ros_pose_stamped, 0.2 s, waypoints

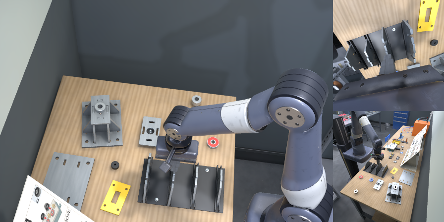R 396 -125 929, 0 0 -100, 100 0 0, 0. Base. Camera 413 516 2092, 2 -58 -81, -99 -11 6
pose: {position: {x: 0.3959, y: -0.1252, z: 0.9293}, orientation: {x: -0.707, y: -0.707, z: 0.000, w: 0.002}}
gripper: {position: 0.0000}
base: {forward: 0.0000, left: 0.0000, turn_left: 0.000}

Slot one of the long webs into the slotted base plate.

pose: {position: {x: 0.3962, y: -0.1251, z: 0.9298}, orientation: {x: -0.706, y: -0.708, z: 0.000, w: 0.003}}
base: {forward: 0.0002, left: 0.0000, turn_left: 0.000}
